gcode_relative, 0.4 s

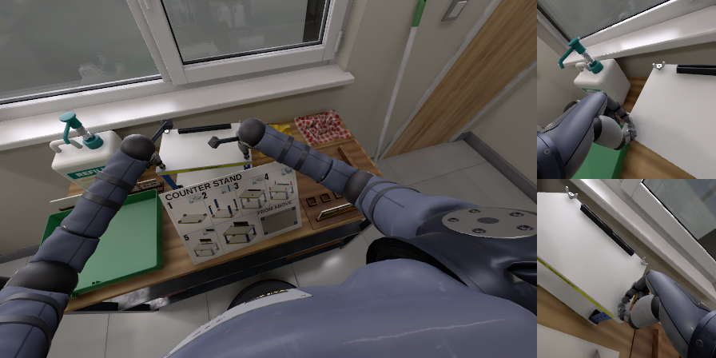R 590 -108 212, 0 1 -100, 100 -8 0, 3, tips 13 33 124, 16 58 125, 6 44 68, -10 40 61, -21 40 55. L 643 189 212, 11 -13 -99, -78 -63 0, 5, tips 17 -33 124, 15 -61 125, 7 -44 75, -10 -41 66, -21 -39 59. Base. Head -20 57. Camera 116 -24 772, 51 -19 -84, -34 -94 0

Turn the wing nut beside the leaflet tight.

T1 G91 G1 X1.4 Y-0.2 Z0.4 A0.0 B-0.2 C-33.4 S0.0
T1 M100 (thumb) -0.4 -1.3 1.1
T1 M100 (index) 0.0 0.8 1.0
T1 M100 (middle) 0.1 0.2 1.5
T1 M100 (ring) 0.2 -0.5 2.6
T1 M100 (little) -0.5 -0.1 0.9
T2 G91 G1 X0.0 Y0.0 Z0.0 A0.0 B0.0 C0.0 S0.0
T2 M100 (thumb) 2.1 -6.3 -1.4
T2 M100 (index) 1.1 6.5 -2.5
T2 M100 (middle) 0.0 -0.1 -2.0
T2 M100 (ring) 0.0 0.0 -1.1
T2 M100 (little) -0.2 0.0 -1.0
